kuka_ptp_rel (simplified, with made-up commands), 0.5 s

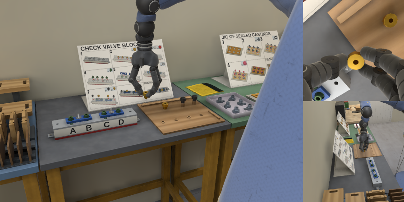R joints 120 32 -122 112 -67 17 -42, 716 -162 108, 1 -1 -100, -88 -47 0, 16, tips 0 -20 176, 15 20 178, -15 19 178. Torso joints 638. Camera -52 579 520, 65 -65 -39, -71 -70 0

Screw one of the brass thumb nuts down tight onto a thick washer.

PTP_REL {A1 0.57, A2 -10.42, A3 0.04, A4 -5.94, A5 3.59, A6 4.22, A7 -31.99}
GRIP(1.3)
SET_thumb({thumb_x 0.0, thumb_y 2.6, thumb_z -0.5})
SET_index({index_x 0.0, index_y -1.4, index_z 0.1})
SET_middle({middle_x 0.0, middle_y -1.3, middle_z 0.3})
